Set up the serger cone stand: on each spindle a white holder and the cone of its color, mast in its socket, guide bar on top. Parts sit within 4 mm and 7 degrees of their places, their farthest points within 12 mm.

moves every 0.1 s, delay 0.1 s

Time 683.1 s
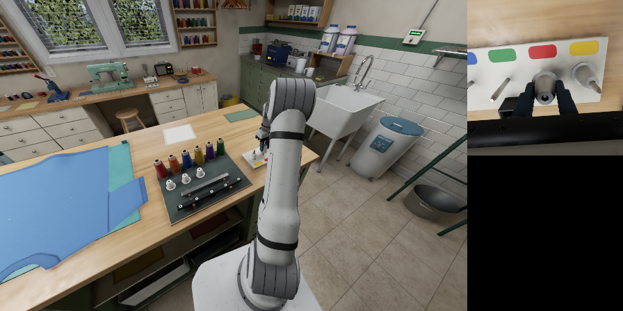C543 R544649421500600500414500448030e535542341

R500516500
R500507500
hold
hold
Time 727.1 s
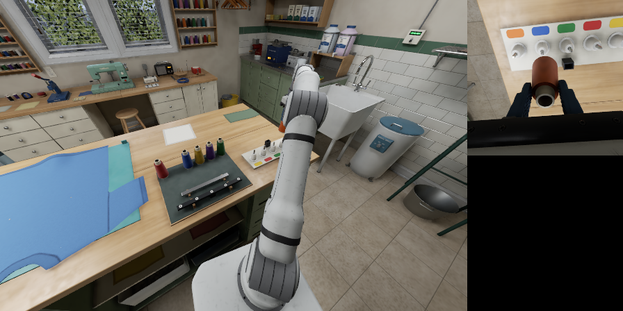C543 R574612443493599508414499449039e548552348

R540510513
R526512509
R513509505
R504504502
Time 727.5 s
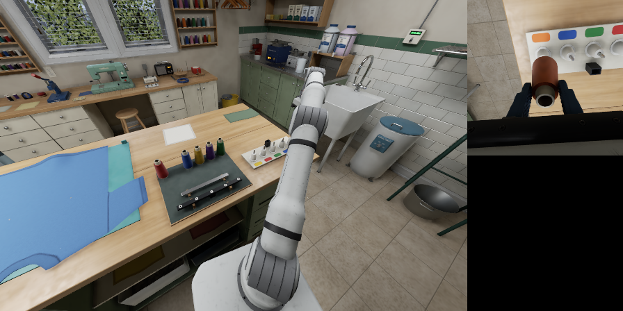C543 R589617448493599508414499448039e558566356

hold
hold
hold
hold
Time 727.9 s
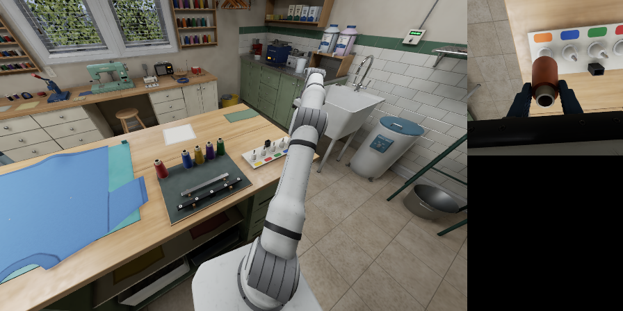C543 R589618448494599509414499449039e559568357

R500509499500499500500
R500519498500499499500
R500528499
R500531499
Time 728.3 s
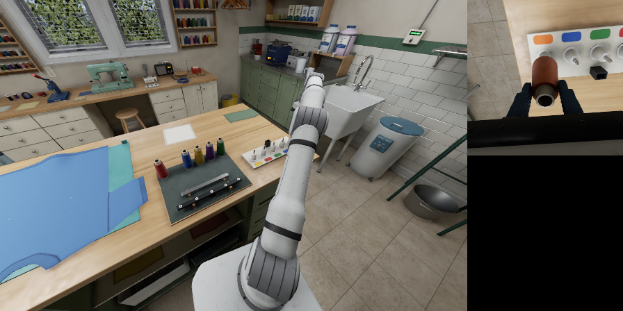C543 R589623448494599509415500448039e558567356

R500531500
R500527500
R500520499
R500513499
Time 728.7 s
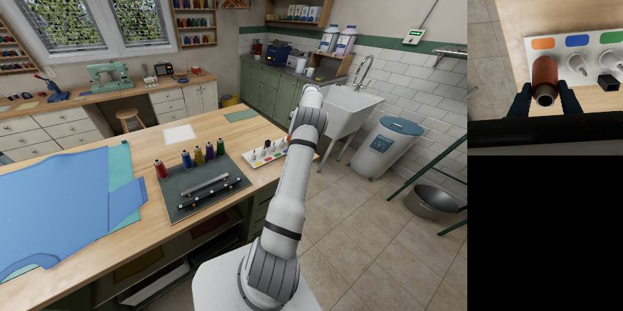C543 R589636448495599509415500448039e558567357

R500506500
R500502500
hold
hold
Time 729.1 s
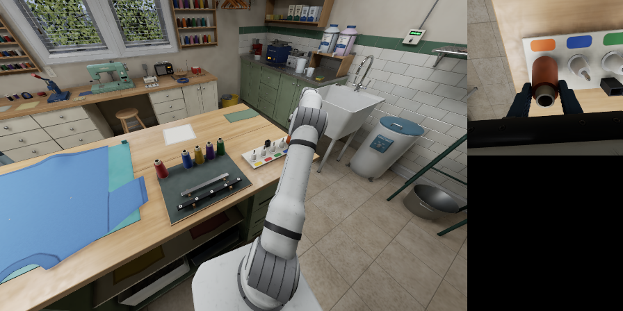C543 R589638448495599509415500448039e559568357

R500500500500500500516
hold
hold
hold
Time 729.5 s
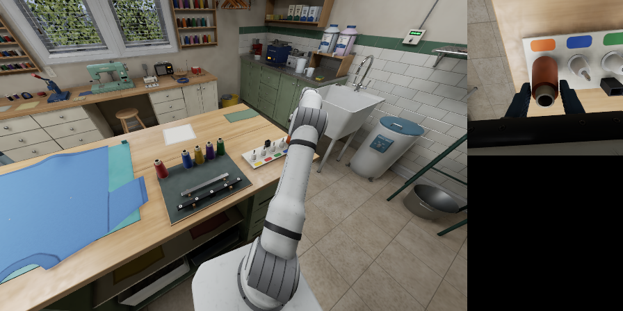C543 R589638448495599509415500448047e559568357

hold
hold
R500495499
R500486499
